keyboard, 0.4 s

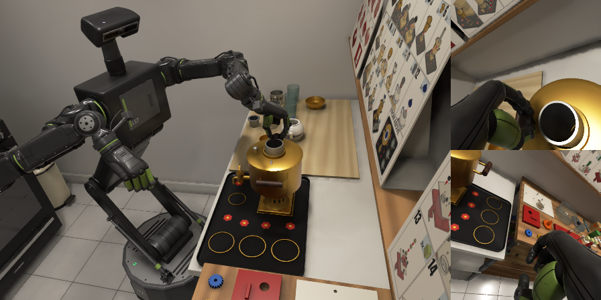R -300 571 689, 0 100 0, 83 0 -55, 8, tips 17 31 106, 18 64 108, 7 43 74, -10 41 66, -22 39 60. L 97 578 898, -1 100 0, -96 -1 -27, 16, tips 15 -34 124, 23 -61 125, 6 -69 125, -10 -41 57, -22 -42 52. Base. Camera 827, -7 56 82, 99 12 0

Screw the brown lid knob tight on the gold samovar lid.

L> a1 w1 e20 x16 ring 0 -2 -1
